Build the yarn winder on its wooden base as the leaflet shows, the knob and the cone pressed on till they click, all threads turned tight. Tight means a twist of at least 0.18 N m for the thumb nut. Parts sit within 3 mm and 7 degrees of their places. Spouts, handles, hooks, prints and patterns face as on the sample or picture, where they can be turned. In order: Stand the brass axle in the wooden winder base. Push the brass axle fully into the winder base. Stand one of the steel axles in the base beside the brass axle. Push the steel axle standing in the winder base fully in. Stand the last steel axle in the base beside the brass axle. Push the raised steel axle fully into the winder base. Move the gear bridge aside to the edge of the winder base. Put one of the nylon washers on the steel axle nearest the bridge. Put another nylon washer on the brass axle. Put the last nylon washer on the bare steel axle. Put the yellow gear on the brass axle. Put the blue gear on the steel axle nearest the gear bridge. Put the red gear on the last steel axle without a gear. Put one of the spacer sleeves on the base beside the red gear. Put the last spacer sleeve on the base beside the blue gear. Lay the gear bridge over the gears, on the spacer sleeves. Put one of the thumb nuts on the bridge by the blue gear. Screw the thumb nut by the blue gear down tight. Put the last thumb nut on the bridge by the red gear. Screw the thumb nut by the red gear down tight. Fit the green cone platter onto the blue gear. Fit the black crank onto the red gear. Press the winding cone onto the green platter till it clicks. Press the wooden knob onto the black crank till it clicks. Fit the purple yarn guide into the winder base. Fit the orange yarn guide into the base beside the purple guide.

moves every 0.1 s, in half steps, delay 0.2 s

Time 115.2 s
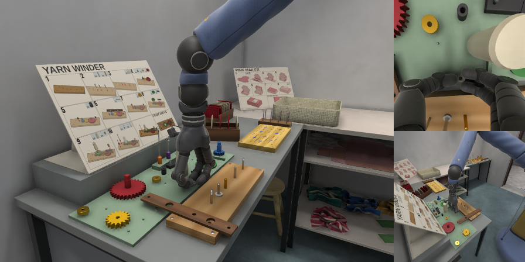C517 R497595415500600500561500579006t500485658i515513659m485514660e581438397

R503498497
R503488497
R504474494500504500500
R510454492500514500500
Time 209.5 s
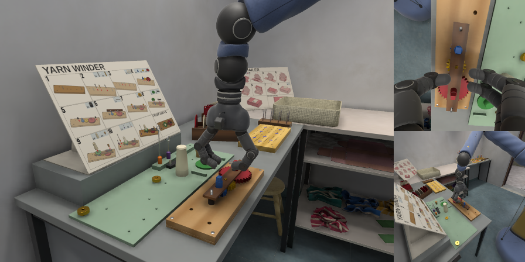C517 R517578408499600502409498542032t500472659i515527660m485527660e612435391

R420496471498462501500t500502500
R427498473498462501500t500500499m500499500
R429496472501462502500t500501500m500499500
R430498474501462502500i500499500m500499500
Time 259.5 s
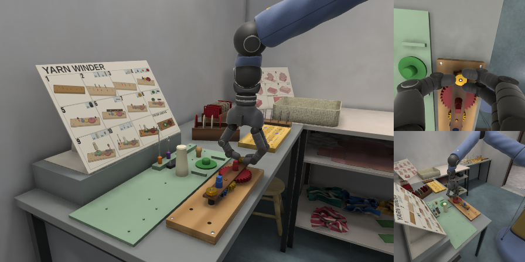C517 R535585435500600499587500451011t500482658i515514659m485516660e624447394

R500496496500514500500
R501496497500498500500
hold
hold
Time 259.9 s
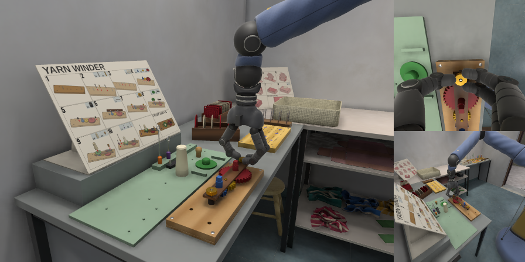C517 R535585435500600500581500442011t500482658i515514659m485517660e624448394

hold
hold
R501496497500512500500
R501496497500524500500
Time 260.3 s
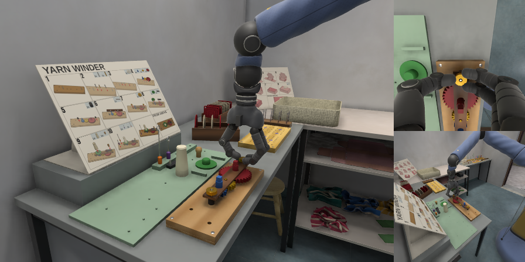C517 R535585435500600500584500445011t500482658i515514660m485517660e624448394

R501496497500530500500t500512494m500486493
R501496497500530500500
R501496497500492500500
hold
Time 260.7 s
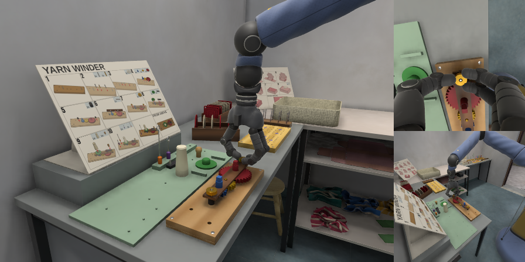C517 R535585435500600500574500433011t500482658i515513659m485517660e625449394

hold
hold
hold
R501496497500516500500
R501496497500534500500
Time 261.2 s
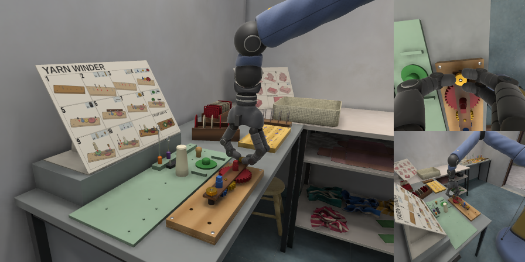C517 R535585435500600499578500438011t500482658i515514660m485516660e625449394

R501496497500542500500
R501496497500542500500
R501496497500542500500
R501496497500496500500
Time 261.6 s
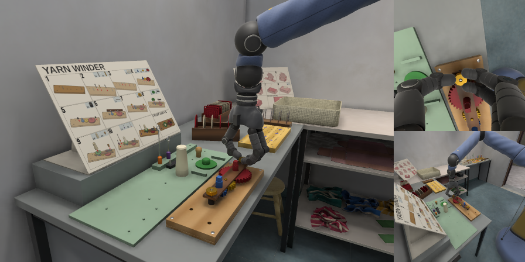C517 R535585435499600500565500424011t500482658i515513660m485517660e627451394

hold
hold
hold
hold
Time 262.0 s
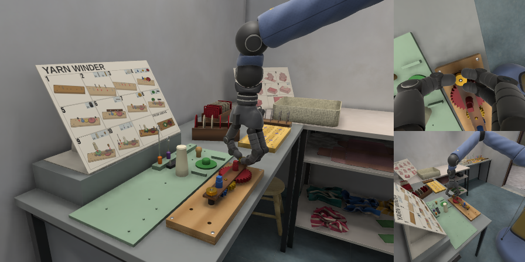C517 R535585435499600500562500421011t500482658i515513660m485517660e627451394

Rt500510495i500493496m500488494
Rt500504498i500497499m500495498
Rt500499500i500501500m500501500
Rt500498500i500502500m500502500
Rt500497500i500503500m500503500
Rt500496500i500504500m500503500
Rt500496500i500508500m500504500
Rt500499500i500508500m500502500
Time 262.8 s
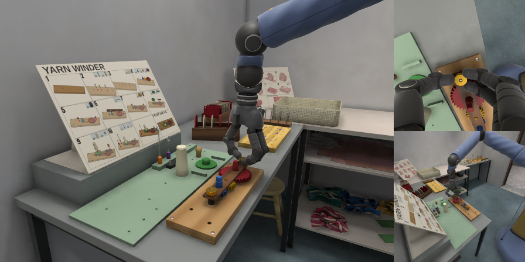C517 R536585435499600499561500421017t500478658i515516660m485520660e627451394

hold
Ri500501500
R501496497
R501484497
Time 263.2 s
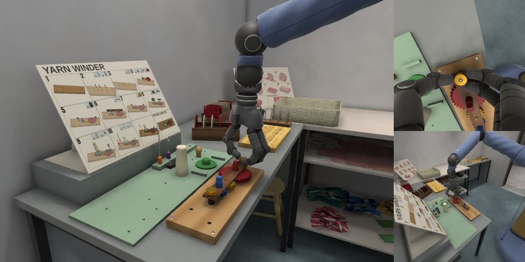C517 R535585435499600500561500421024t500476658i515524660m485523661e627451394

R499470498i500499500
R487454505500498500500
R473446513502496499500m500499499
R457460521502494499500i500499500e469514519
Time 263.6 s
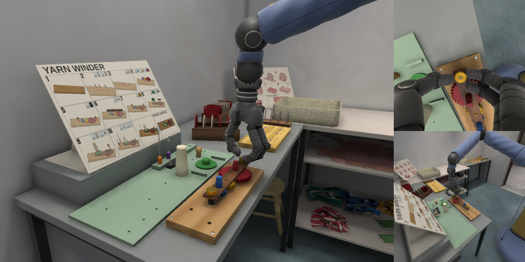C517 R535581435499600499561500421023t500476658i515522660m485523661e627450394

R446476525500494500500m500499500e457528527
R440490528500494500500e442520527
R442498527500494500500e433506522
R446504525502494499500
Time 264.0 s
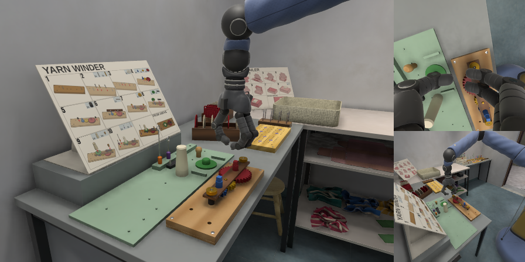C517 R525575440499600500564500423023t500476658i515522660m485522660e621450396

R446508525
R449522524501496502500
R457538521501494502500
R471540513
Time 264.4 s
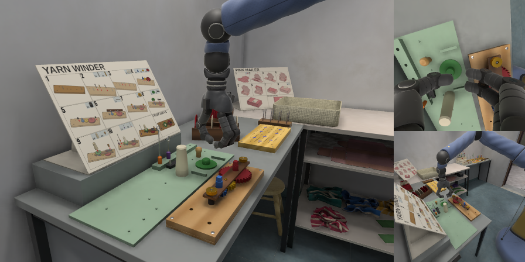C517 R513577446501600500567500426022t500476658i515521660m485522660e606449400

R487530505
R497516499
hold
hold
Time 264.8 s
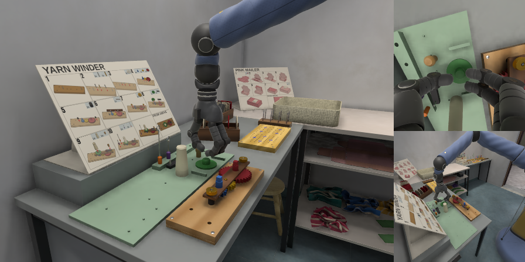C517 R507585449501600500569499428022t500476658i515521660m485522660e597452402

hold
R499510498502500499500
R499522496501498497500
R499526496
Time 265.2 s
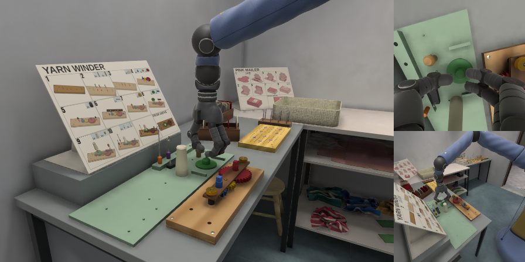C517 R507585449500600500569500428022t500476658i515521660m485522660e597452402

R501518497
R503508497
R503500497
R501496497
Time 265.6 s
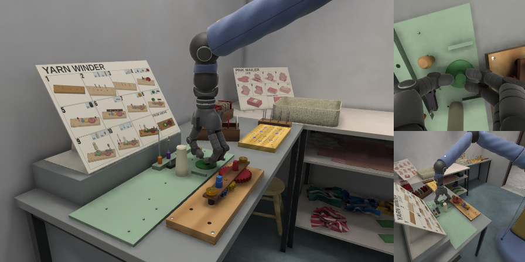C517 R507591449501600500570499428022t500476658i515521660m485522660e594454403

Rt500504500i500496500m500496500
Rt500505500i500495500m500495500
Ri500495500m500495500
Rt500499500i500499500m500499499
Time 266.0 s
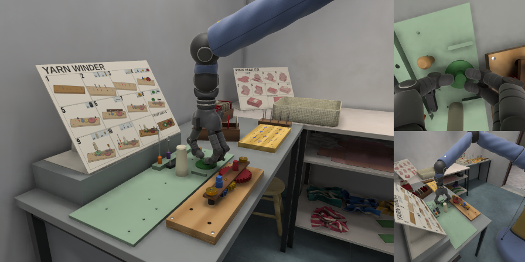C517 R507591449501600500570499428019t500478658i515520660m485520660e595454403

Rt500501499i500499499m500498498
Rt500503498i500497498m500496498
Rt500506497i500496498m500495498
hold
Rt500506497i500495498m500494498
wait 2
R501484497
R502472493
R504454481500502500500
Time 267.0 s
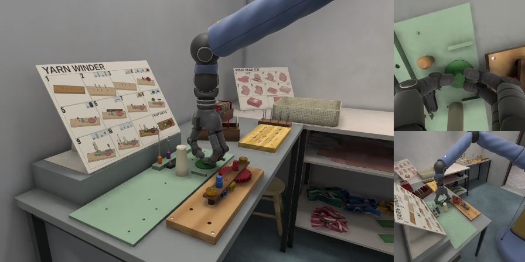C517 R507591449501600500570500428016t500479659i515518660m485518660e595454403

R506444466500504500500
R507438441500508500500
R510442417500510500500
R512450403500510500500
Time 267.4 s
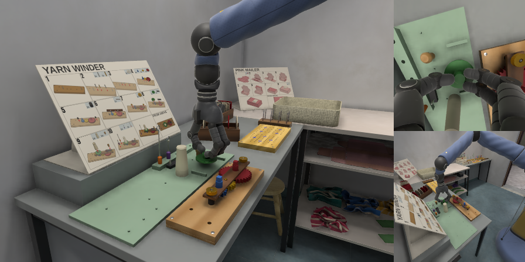C517 R507583445501600500569500427016t500479659i515518660m485518661e599451402

R511458397499512498500
R513462394499512498500
R513466394497512499500
R514470394497512499500
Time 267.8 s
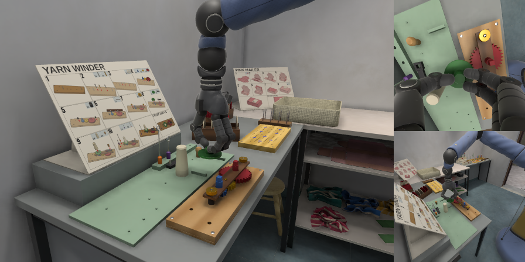C517 R509573427500600501563501422016t500479659i515518660m485518661e609448398

R515478395497510499500e510466481
R512498409497508499500e501468485
R509516430497506499500e495494498
R506530459497504499500
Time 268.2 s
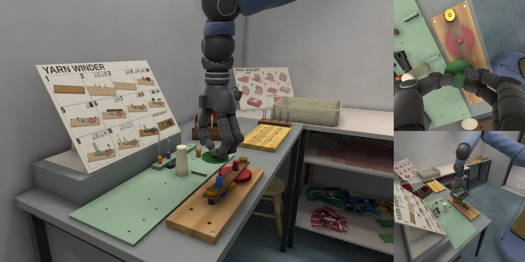C517 R512567405500600501556501417016t500479659i515518660m485518661e615444395

R502528482
R500516494
hold
hold
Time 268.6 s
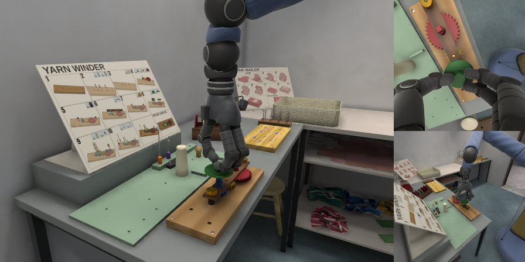C517 R513572396501600501553500415016t500479659i515518660m485518661e613443395

hold
hold
R504502499497500503500
R506504498495500504500
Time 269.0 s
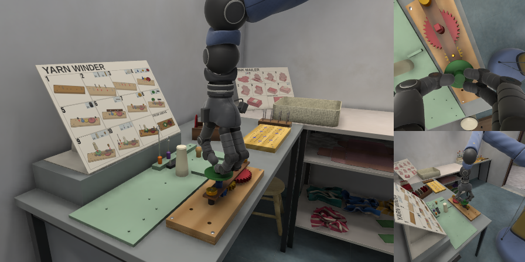C517 R513573395501600501553500415016t500479659i515518660m485518661e613444395

R506504498
R501502497
R501502497
R501502497
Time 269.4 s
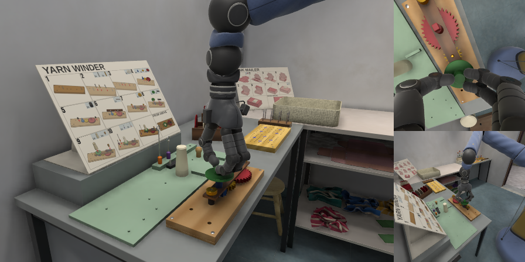C517 R514574396499600498553499415016t500479659i515518660m485518661e616446396

R501502497
hold
R501496497
hold
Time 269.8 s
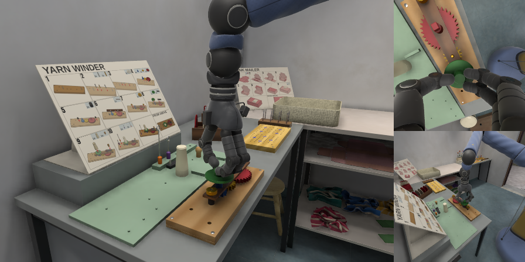C517 R514575396499600498553499415016t500479658i515518660m485518661e616447396

hold
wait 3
R501498497t500510495i500492496m500492496
R501500497t500514492i500488494m500488494
R501500497500492500500t500515491m500487493
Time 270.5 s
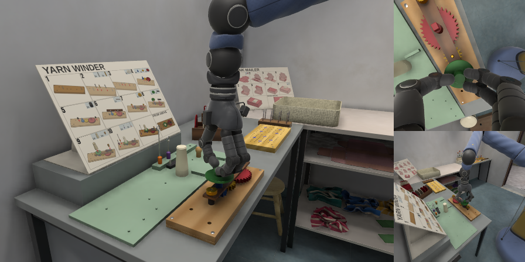C517 R514575396499600498553499415016t500479659i515518660m485518661e616447396

R501500497500478500500i500487493
R501500497500466500500
R501500497500460500500
R501500497500458500500
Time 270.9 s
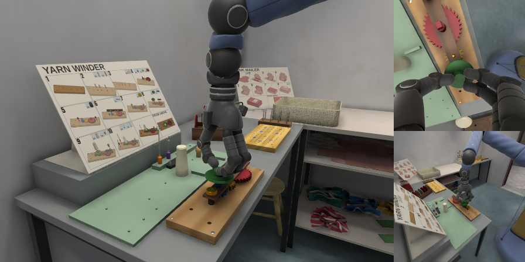C517 R514575396499600498562499421016t500479658i515518660m485518661e615446396

R501500497500458500500
R501500497501460502500
R501500497501460502500
R501500497500460500500
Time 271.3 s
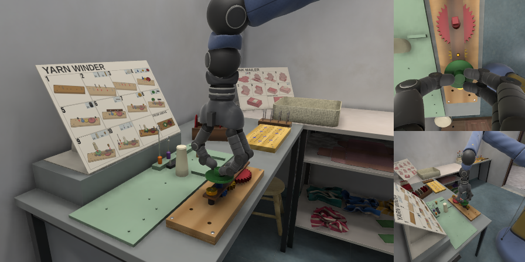C517 R514575396500600498582499443016t500479658i515518660m485518661e614444395

R501500497500460500500
R501500497500458500500
R503500497500458500500
R501500497500458500500
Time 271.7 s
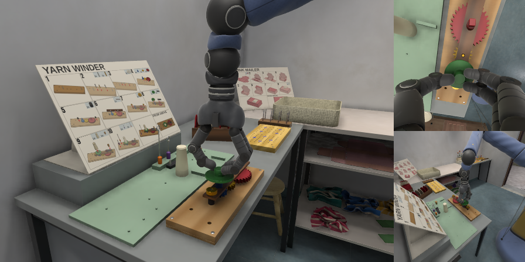C517 R514575396500600498595499469016t500479658i515518660m485518661e613442395

R501500497500460500500
R501500497500460500500
R503500497500460500500
R503500497501460502500
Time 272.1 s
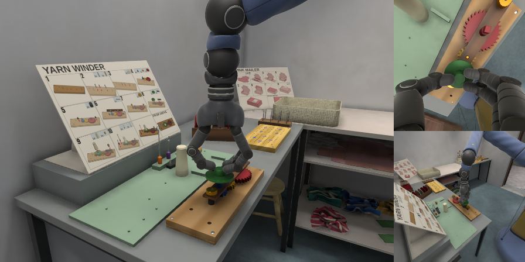C517 R514575396501600498600499499016t500479658i515518660m485518661e611440394

R501500497501458502500
R501500497500458500500
R501500497500460500500
R501500497500460500500
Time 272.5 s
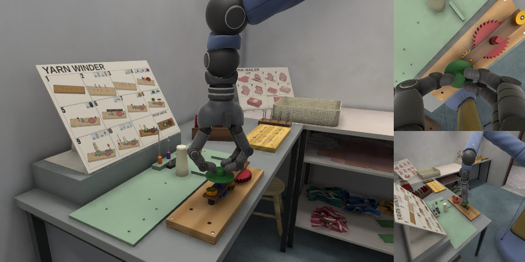C517 R514575396501600498596499528016t500479658i515518660m485518661e610438393

R501500497502458499500
R501500497502458499500
R501500497501460502500
R501502497501466502500
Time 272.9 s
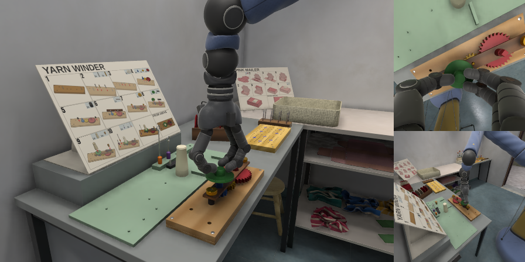C517 R514575396502600499584499555016t500479658i515518660m485518661e608435392

R501506497500482500500
R501510497e489504504
R501514497
R503516497
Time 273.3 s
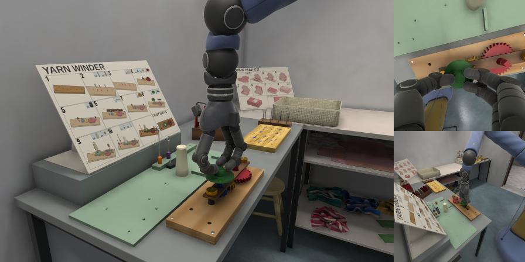C517 R513575395502600499572499569016t500479658i515518660m485518660e607434391

R504518499
R504520499
R501496497
hold
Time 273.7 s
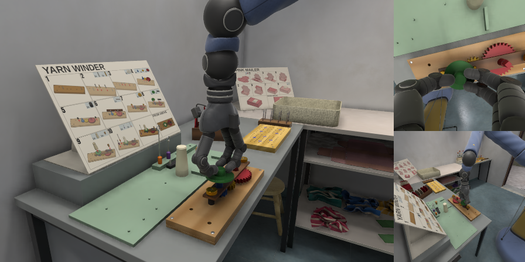C517 R513576395502600500572499569016t500480656i515518660m485519660e606434392

hold
hold
hold
R501496497
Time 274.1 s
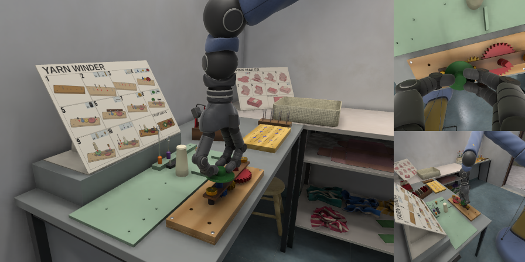C517 R513576396502600499572499569015t500480657i515516660m485520661e606433391

Rt500513494i500490495m500486494
R501500497t500510496i500492496m500488495
R501504497
R501508497t500511495
R501512497t500512494i500490495m500486493
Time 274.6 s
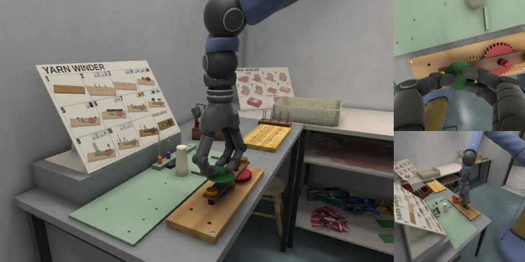C517 R513576395502600499572499569015t500480657i515516660m485520661e606433391

R501516497t500514494m500485493
R501518497i500489494
R503522497t500514494
R504526499
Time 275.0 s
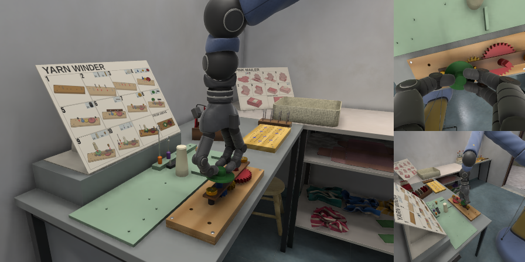C517 R513576395502600500572499569015t500480657i515516659m485520661e606434392

R504528499
R502498499500500500500
hold
R501500497
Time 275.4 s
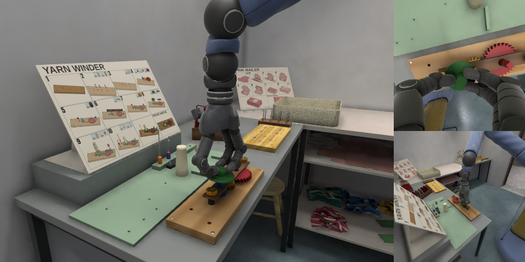C517 R513577395502600500572499570016t500481655i515517659m485521661e606434392

hold
hold
hold
R503502497
